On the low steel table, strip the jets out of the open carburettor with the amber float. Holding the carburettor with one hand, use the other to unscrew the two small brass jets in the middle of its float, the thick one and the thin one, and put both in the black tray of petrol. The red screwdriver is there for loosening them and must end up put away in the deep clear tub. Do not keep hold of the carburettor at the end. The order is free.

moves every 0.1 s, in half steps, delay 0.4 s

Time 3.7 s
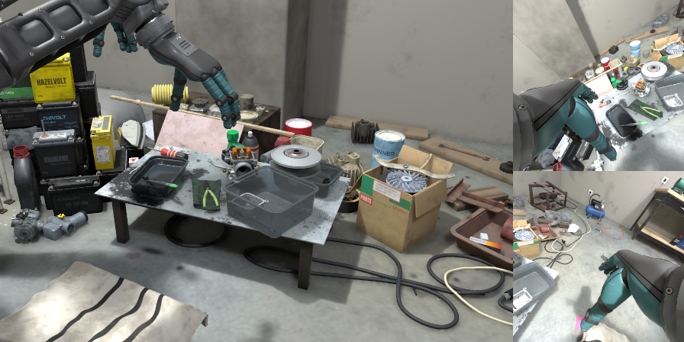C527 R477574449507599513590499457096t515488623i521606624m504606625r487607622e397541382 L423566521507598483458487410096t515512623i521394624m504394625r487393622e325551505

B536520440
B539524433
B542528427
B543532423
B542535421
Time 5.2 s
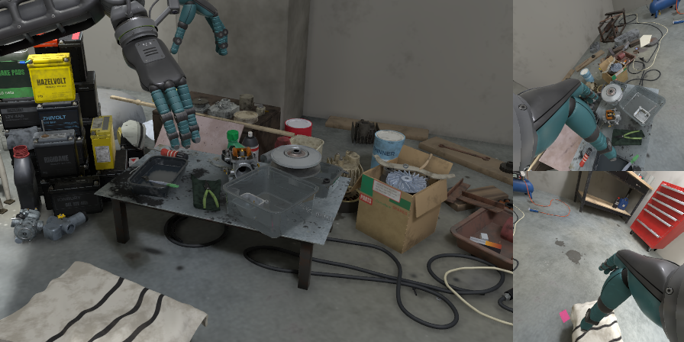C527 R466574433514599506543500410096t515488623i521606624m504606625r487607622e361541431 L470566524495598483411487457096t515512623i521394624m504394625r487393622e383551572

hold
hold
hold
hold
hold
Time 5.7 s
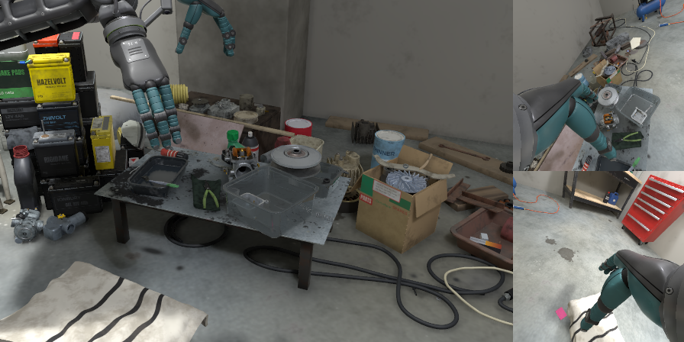C527 R463574433514599505537499407096t515488623i521606624m504606625r487607622e357541437 L472566523493598483408487462096t515512623i521394624m504394625r487393622e388551577

hold
hold
hold
hold
hold
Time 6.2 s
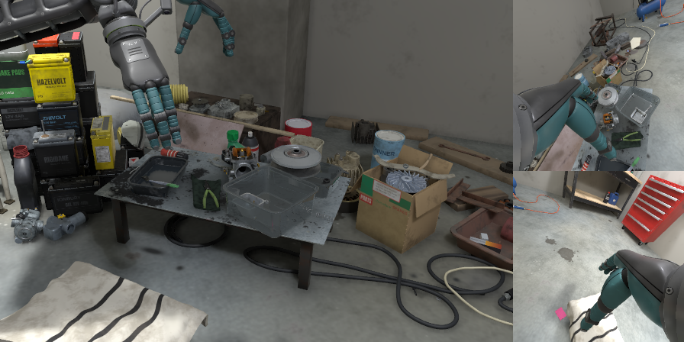C527 R463574433514599505538499407096t515488623i521606624m504606625r487607622e357541437 L472566523494598483408487462096t515512623i521394624m504394625r487393622e388551577

R500506500 L500506500
R500518500e500518500 L500518500e500518500
R500532500e500536500 L500532500e500536500
R500536500e501542498 L499536502e501540498
R500524500e500528500 L500524500e501528498
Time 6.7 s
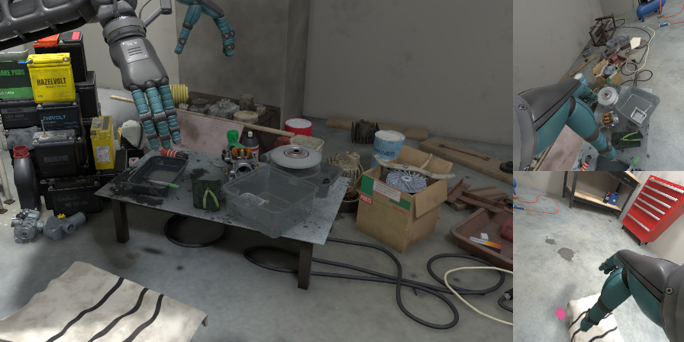C527 R463574433514599505537499407096t515488623i521606624m504606625r487607622e357541437 L472567523494598483408487462096t515512623i521394624m504394625r487393622e388551577

R500510500
L501502498
hold
hold
hold
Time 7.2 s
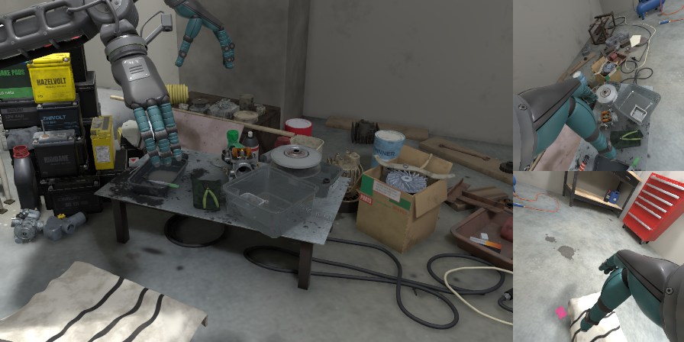C527 R463581433514599505537499407096t515488623i521606624m504606625r487607622e357549437 L472573523494598483408487462096t515512623i521394624m504394625r487393622e388558576

hold
Lr500504501
Li501500500m501500500r500524499
Li502500500m502500500r501558481
Lr502560455
Li502500500r503539449
hold
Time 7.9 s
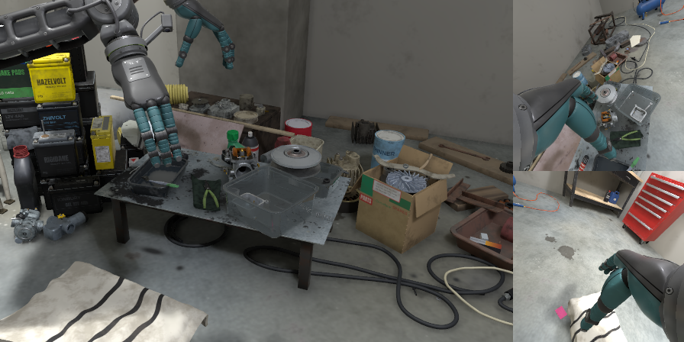C527 R463581433514599505537499407096t515488623i521606624m504606625r487607622e357549438 L472573523494598483408487462096t515512623i521394624m504394625r487401623e388558577

Lr501501485
hold
Lr500499497
L499502497500502500500
L497506492497506501500
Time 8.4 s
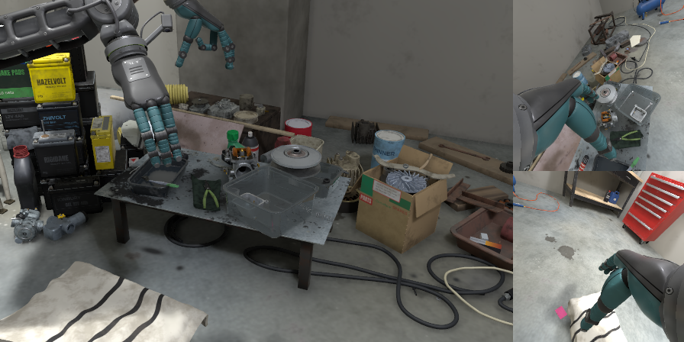C527 R463581433514599505537499407096t515488623i521606624m504606625r487607622e357549438 L472573523494598483408487462096t515512623i524395624m506394625r490461569e388558577

L497512483494512499500
L495518475492518498500
L492522467489524499500
L487526458485528499500
L484530452480530499500
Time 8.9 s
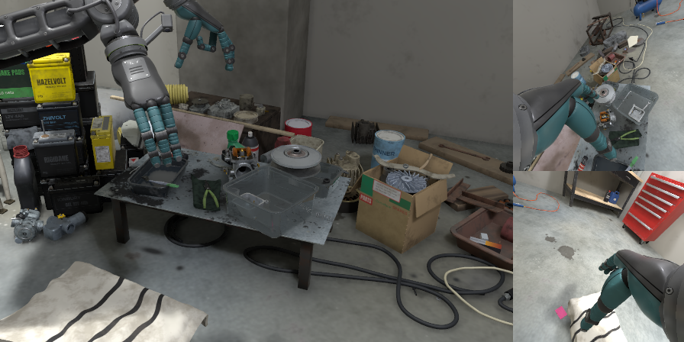C527 R463581433514599505537499407096t515488623i521606624m504606625r487607622e357549437 L471575521493598481407487467096t515512623i524395624m506394625r490460566e387558577

L477532446479532498500
L470530443474534498500
L463528439469536496500
L459526439464534496500
L453522441462532497500
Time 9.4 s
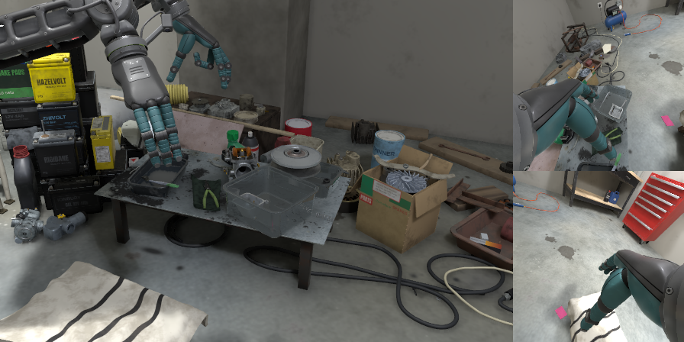C527 R463581433514599505537499407096t515488623i521606624m504606625r487607622e357549437 L467582509487594470401485494096t515512623i524395624m506394625r490460566e384559581

L451514445457526497500
L452508452453520497500
L455504464450514498500
L462498477450504498500
L471498490452496498500e473496540
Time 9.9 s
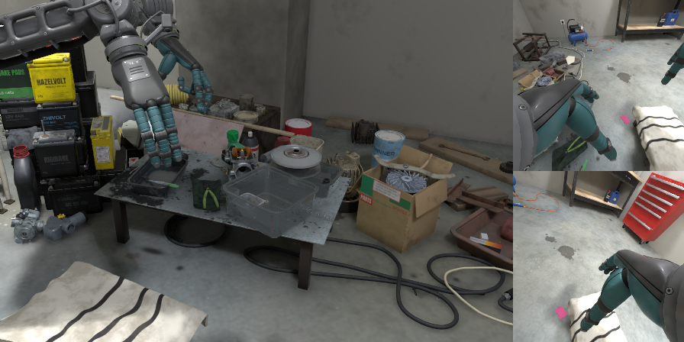C527 R463581433514599505537499407096t515488623i521606624m504606625r487607622e357549437 L455587492478581446404492527096t515512623i524395624m506394625r490460566e379559589

L482500505453486499500e472494538
L494504521457476501500e473492540
L506510538463468502500e475490541
L515522556471460505500e476490539
L520536572476454508500e478488540
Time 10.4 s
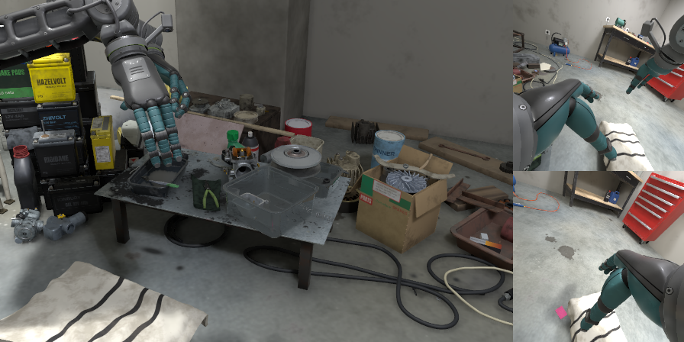C527 R463581433514599505537499407096t515488623i521606624m504606625r487607622e357549437 L446586486479551417404506528096t515512623i524395624m506394625r490460566e373558600

L519550588484450510500e479486539
L519562601494446513500e478486536
L514576612504444515500e479486534
L504582618511446519500e480486532
L494588624516448521500e481484529
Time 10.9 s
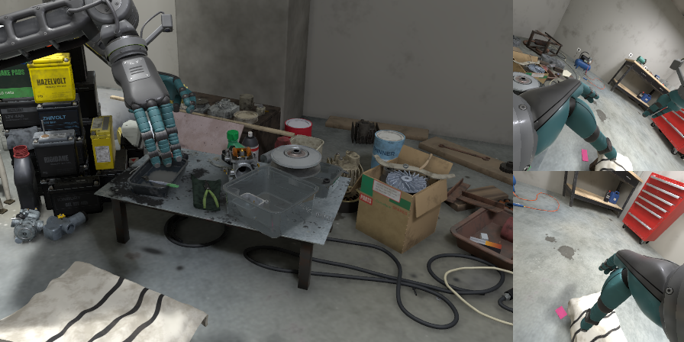C527 R463581433514599505538499407096t515488623i521606624m504606625r487607622e357549437 L451593502511528405401505490096t515512623i524395624m506394625r490460566e367555610

L484588626521450521500e482484527
L474586625522454522500e486486524
L463580620524458523500e487486522
L458572613526462524500e488488521
L456562603527468522500e489490517
